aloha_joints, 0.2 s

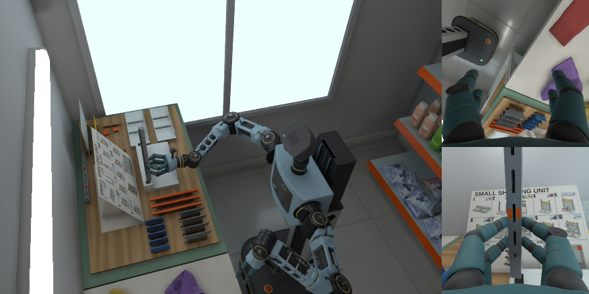R joints 59 66 -68 109 -30 -39 -163, 661 -289 184, 99 5 14, 6 -100 -4, 13, tips 19 -15 130, 19 14 130, -19 15 128, -19 -14 131. L joints 101 82 -68 121 112 -110 -106, 358 313 184, 7 -12 -99, 87 49 0, 112, tips 19 66 131, 19 -66 131, -19 -66 131, -19 66 131. Torso joints 564. Base. Camera 705 957 1611, -21 -65 -73, -96 28 2
[1.766, 1.436, -1.183, 2.112, 1.957, -1.912, -1.843, 1.00, 0.019, 0.066, 0.131, 0.019, -0.066, 0.131, -0.019, -0.066, 0.131, -0.019, 0.066, 0.131, 1.038, 1.155, -1.194, 1.895, -0.527, -0.682, -2.842, 0.12, 0.019, -0.015, 0.130, 0.019, 0.014, 0.130, -0.019, 0.015, 0.128, -0.019, -0.014, 0.131, 0.564, 0.000, 0.000, 0.000]

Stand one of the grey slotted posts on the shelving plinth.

[1.766, 1.438, -1.182, 2.113, 1.958, -1.912, -1.844, 1.00, 0.019, 0.066, 0.131, 0.019, -0.066, 0.131, -0.019, -0.066, 0.131, -0.019, 0.066, 0.131, 1.012, 1.140, -1.194, 1.858, -0.598, -0.635, -2.795, 0.00, 0.019, 0.009, 0.118, 0.018, -0.026, 0.098, -0.020, -0.020, 0.103, -0.020, 0.023, 0.107, 0.564, 0.000, 0.000, 0.000]
